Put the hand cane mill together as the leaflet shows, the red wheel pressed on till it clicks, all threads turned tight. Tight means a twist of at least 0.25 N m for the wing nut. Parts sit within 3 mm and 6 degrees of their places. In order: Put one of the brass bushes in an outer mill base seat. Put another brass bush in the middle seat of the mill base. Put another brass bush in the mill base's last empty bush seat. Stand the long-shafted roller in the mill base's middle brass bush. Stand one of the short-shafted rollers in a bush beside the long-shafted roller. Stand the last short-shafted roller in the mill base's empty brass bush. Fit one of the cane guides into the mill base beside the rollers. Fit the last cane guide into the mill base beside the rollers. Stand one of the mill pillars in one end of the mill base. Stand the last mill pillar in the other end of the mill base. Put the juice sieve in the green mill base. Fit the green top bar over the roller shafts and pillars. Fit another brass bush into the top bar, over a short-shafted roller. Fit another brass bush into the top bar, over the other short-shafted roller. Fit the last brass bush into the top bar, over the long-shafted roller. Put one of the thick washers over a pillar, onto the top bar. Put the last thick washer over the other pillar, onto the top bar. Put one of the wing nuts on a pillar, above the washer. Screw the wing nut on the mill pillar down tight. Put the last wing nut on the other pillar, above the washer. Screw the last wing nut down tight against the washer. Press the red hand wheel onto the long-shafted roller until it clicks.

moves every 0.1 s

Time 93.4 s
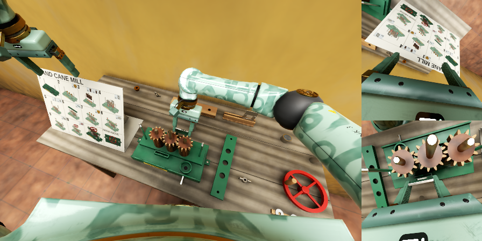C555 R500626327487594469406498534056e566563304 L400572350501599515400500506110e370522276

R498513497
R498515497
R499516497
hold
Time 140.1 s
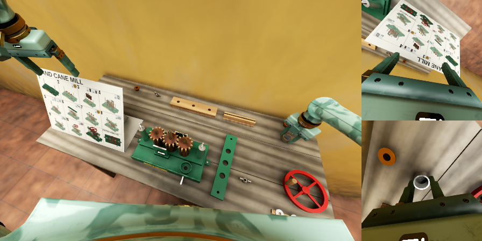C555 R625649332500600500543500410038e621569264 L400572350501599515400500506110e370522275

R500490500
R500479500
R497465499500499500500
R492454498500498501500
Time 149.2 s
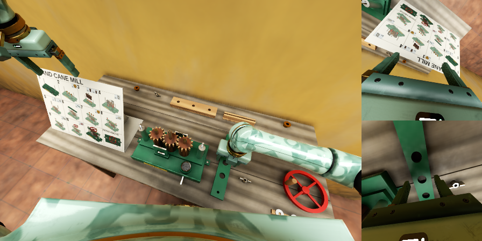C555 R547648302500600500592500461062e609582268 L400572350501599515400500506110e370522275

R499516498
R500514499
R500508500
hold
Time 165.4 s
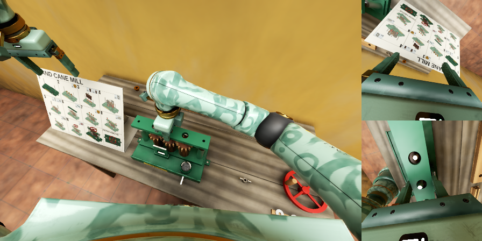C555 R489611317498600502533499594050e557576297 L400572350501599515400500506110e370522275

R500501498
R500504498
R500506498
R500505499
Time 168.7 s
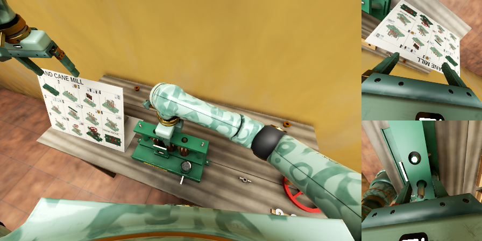C555 R489620317497600502533499594050e556583293 L400572350501599515400500506110e370522276

hold
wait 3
R501515500
R501517500
R501518500
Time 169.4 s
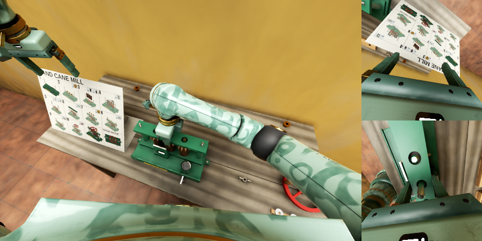C555 R488620318496600502533499594050e556583293 L400572350501599515400500506110e370522276

hold
hold
R501518500501500500500
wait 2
R500503500
R500489500501500501500
R500480500
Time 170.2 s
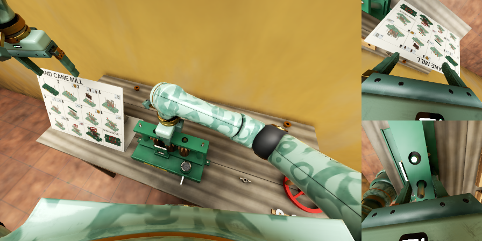C555 R489618317496600503533499594050e557582293 L400572350501599515400500506110e370522275

R499477499
R499482500
R500488500
R500492500e498497502
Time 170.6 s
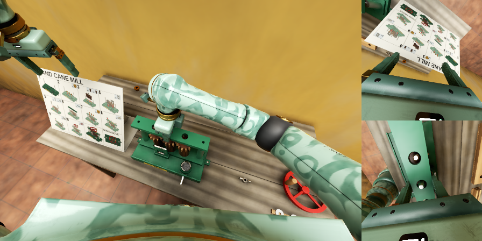C555 R489612317495600503533499594050e558577296 L400572350501599515400500506110e370522275

R500494500
hold
hold
hold
hold
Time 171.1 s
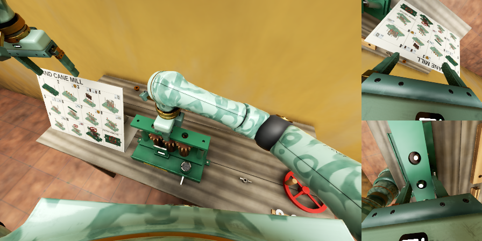C555 R489610317495600503533499594050e557577296 L400572350501599515400500506110e370522275

hold
R501502498499500499500
R501505498499500498500
R501507498
R500506499
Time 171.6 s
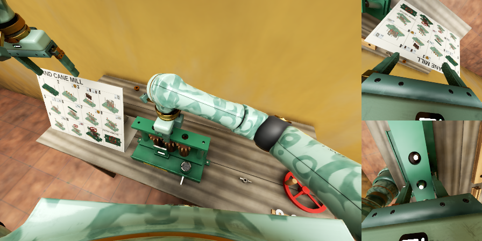C555 R489613317497600502533499594050e557578296 L400572350501599515400500506110e370522275

R500503499
hold
hold
R500501498502500499500
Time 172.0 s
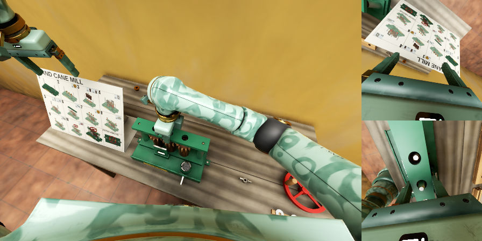C555 R489614316497600502533499594050e557579295 L400572350501599515400500506110e370522275

R500504497503500499500
R500505497502500500500
R499505497
R498503498500500500500
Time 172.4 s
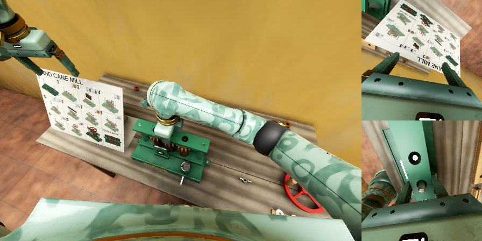C555 R489616316498600506533495594050e557580294 L400572350501599515400500506110e370522275

R497501498
R501500497
R504500495
R503501496498500501500
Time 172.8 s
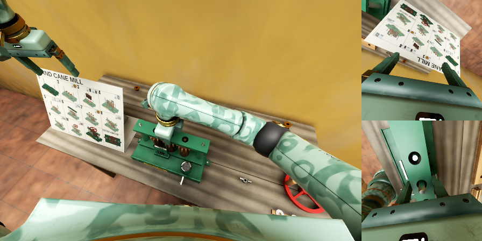C555 R489617316498600506533495594050e557581294 L400572350501599515400500506110e370522275

R501503497496500501500
R500504498
R500504499498500500500
R500503499
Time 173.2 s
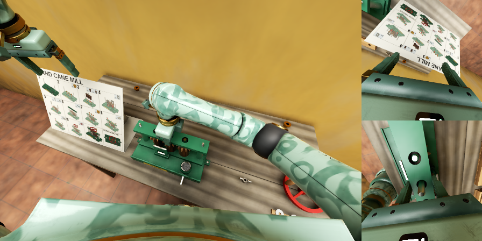C555 R489619317497600502533499594050e557582293 L400572350501599515400500506110e370522275

hold
R500499499
hold
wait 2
R500500499500500500512
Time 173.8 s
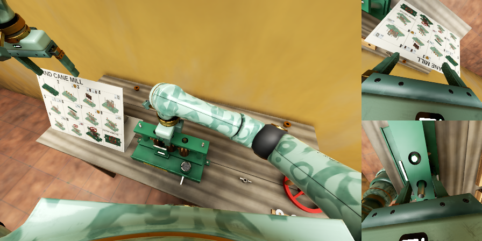C555 R489620317497600502533499594050e557582293 L400572350501599515400500506110e370522275

hold
hold
hold
R501494500
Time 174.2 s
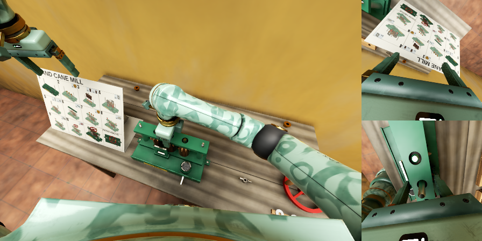C555 R489619316497600502533499594062e557582293 L400572350501599515400500506110e370522275

R501485500
R508479502500504501500
R522478506501510501500
R533483509502515501490e532490504
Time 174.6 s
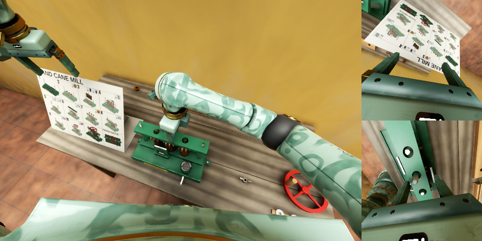C555 R495611318497600504542498591061e562577297 L400572350501599515400500506110e370522275

R539492510502518502500e536497497
R541500510501519502500e537501493
R541504510501519501500e536502490
R540505511502519501500e534503488
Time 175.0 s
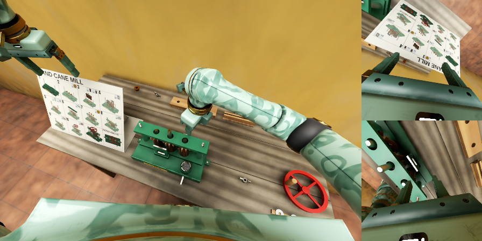C555 R513611323495600507566498575052e578577294 L400572350501599515400500506110e370522275

R541506511502519501500e533504485
R541507510502519501500
R541507510502519501500
R540508510502519501500
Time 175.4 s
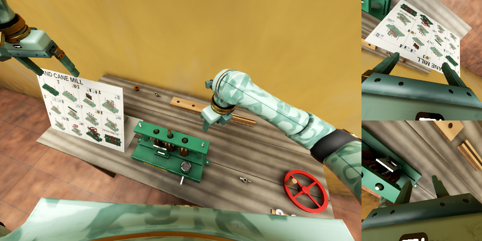C555 R530614327496599512585498553052e591578287 L400572350501599515400500506110e370522275

R541508510502519501500
R541508510502519501500e524503480
R541508510502519501500e521503480
R541508510502519501500e520501481
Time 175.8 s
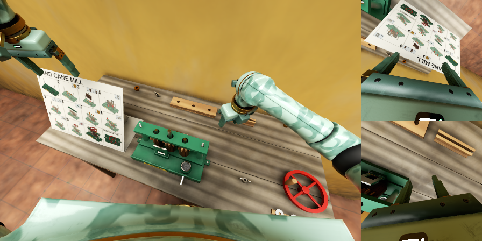C555 R548617332497599516596499527052e602579278 L400572350501599515400500506110e370522275

R541507510502519501500e519499481
R541507510502519501500
R541507510503519500500
R542508510503519499500
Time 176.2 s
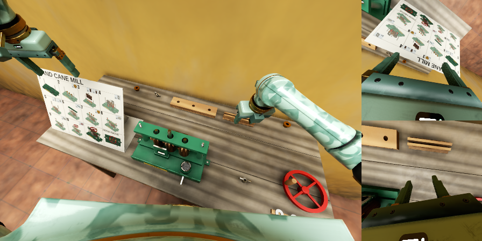C555 R566621337501598519600499498052e609578271 L400572350501599515400500506110e370522275

R542507510503518499500
R541507509502518498500
R542507509502519498500
R542508510503519498500
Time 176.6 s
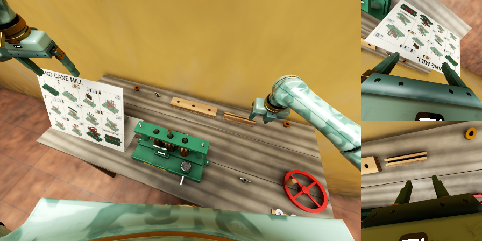C555 R585624341509597521595498470052e614577266 L400572350501599515400500506110e370522275

R541507509503519498500
R541507509502519498500
R542507509502519498500
R541507509503519498500e500502499
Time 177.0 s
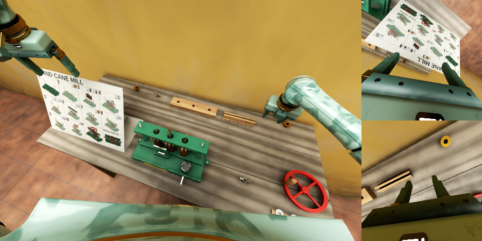C555 R603627345517596521583497444052e616575265 L400572350501599515400500506110e370522275

R541508509503519498500
R541509509503518498500
R541509509503518498500
R541512509502519498500
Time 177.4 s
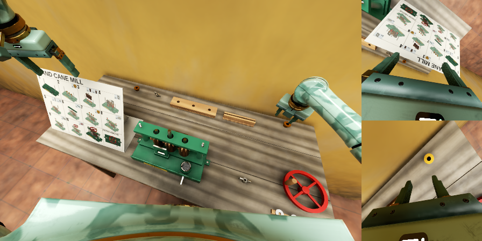C555 R621632349524595518564499423052e615576266 L400572350501599515400500506110e370522275

R540515509502519498500
R535519508502516498500
R528523506502513498500
R518523503502508499500
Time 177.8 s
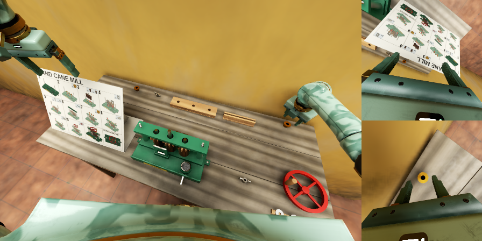C555 R636641352530594514544500410052e610576273 L400572350501599515400500506110e370522275

R507517501501503499500
R500511500
R499506500
hold
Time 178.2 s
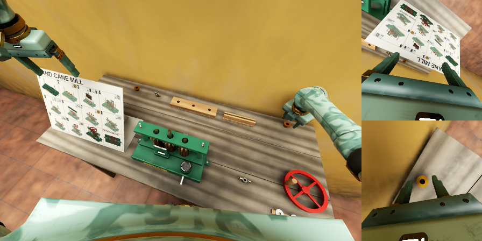C555 R637645352531594514543500410052e607577275 L400572350501599515400500506110e370522275

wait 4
R500500500
hold
hold
hold
R501504500501501500494
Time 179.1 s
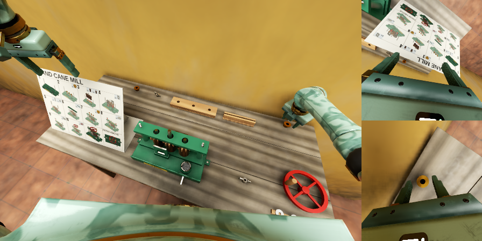C555 R637645353531594515543500410049e607577275 L400572350501599515400500506110e370522275

R501508499
R501509499
R501508500
hold
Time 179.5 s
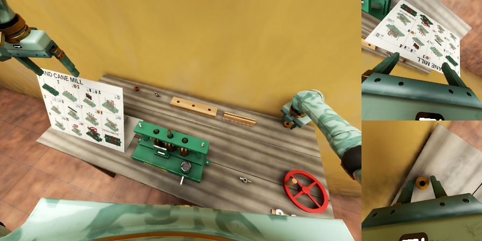C555 R637649353531594515543500410046e606578276 L400572350501599515400500506110e370522275

R499501499
hold
R500500499500500500460
R501500500500500500460
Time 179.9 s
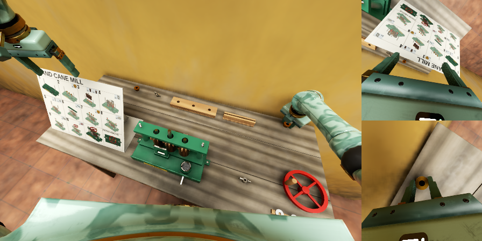C555 R637649352531594515543500410031e606578276 L400572350501599515400500506110e370522275

R500499500500500500469
hold
R500494499
R499485499
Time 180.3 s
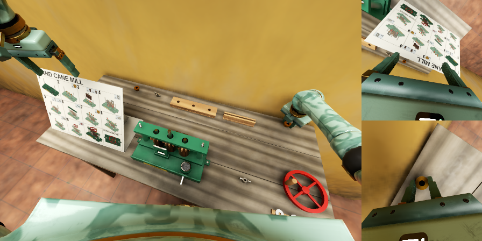C555 R637647352531594515543500410031e606578275 L400572350501599515400500506110e370522275

R490476497
R475469493
R463468489
R456473486
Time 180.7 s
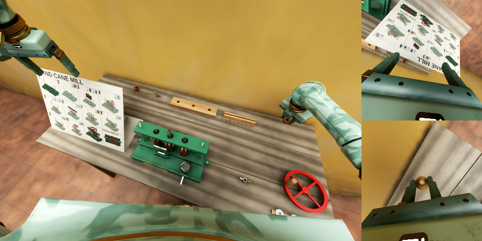C555 R625635349531594515543501410031e611578269 L400572350501599515400500506110e370522275

R453478486500500500500
R452481486
R450482485
R449483485
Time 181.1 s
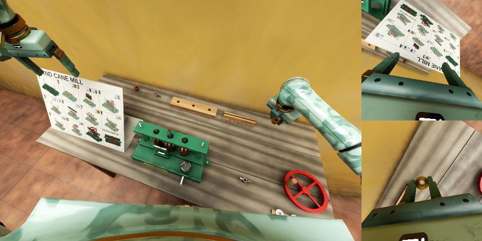C555 R604627342531594516543501410031e612580266 L400572350501599515400500506110e370522275

R449483485
R450483486
R450484486
R450484485500500500500
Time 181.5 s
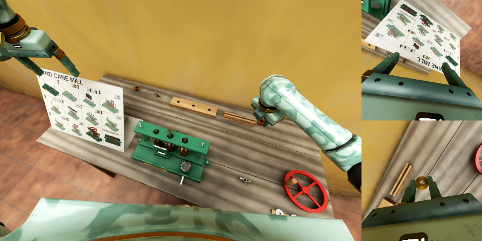C555 R585621337531594515543500410031e608581269 L400572350501599515400500506110e370522275

R448483486e489491522
R448483486e492477530
R448483486e492466536
R449483485e488461538
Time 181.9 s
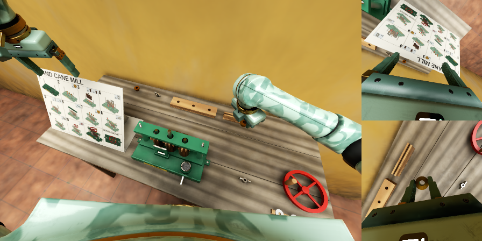C555 R560614330531594515543500410031e604573281 L400572350501599515400500506110e370522275

R450483484e481464537
R450483484500500501500e474469534
R449483485e467467533
R449483485
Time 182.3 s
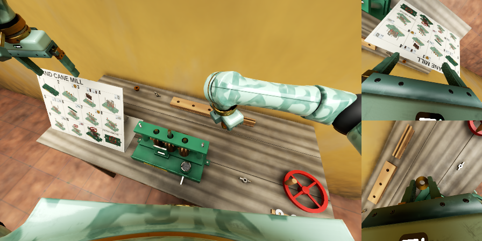C555 R539607323531594515543501410031e594559296 L400572350501599515400500506110e370522275

R449483484
R449485484
R449487484500500500500e451483517
R448491484e449488512
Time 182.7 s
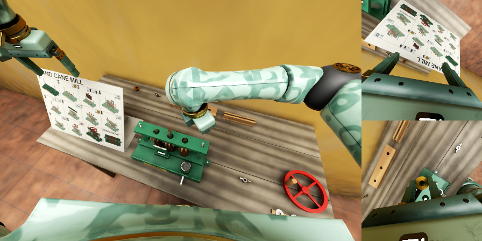C555 R517601317531594515543500410031e574548306 L400572350501599515400500506110e370522275

R454499485e455495507
R466509489e467506501
R480514493e480513498
R492513497
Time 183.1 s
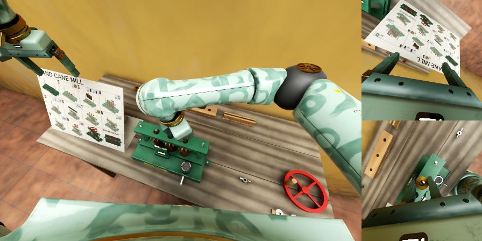C555 R504605313531594515543500410031e559549308 L400572350501599515400500506110e370522275

R498510499
R500506499
hold
hold
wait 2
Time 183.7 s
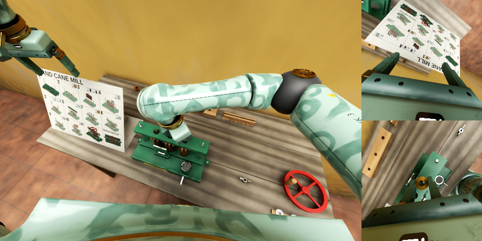C555 R504608313531594515543500410031e558552307 L400572350501599515400500506110e370522275

hold
hold
R501502499501500499500
R501505498501500498500
R501506497
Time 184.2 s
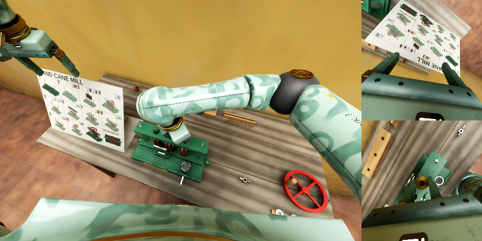C555 R504609312533593516543500410031e558552307 L400572350501599515400500506110e370522275

R501506498
R501507500
R500507500
R500507500
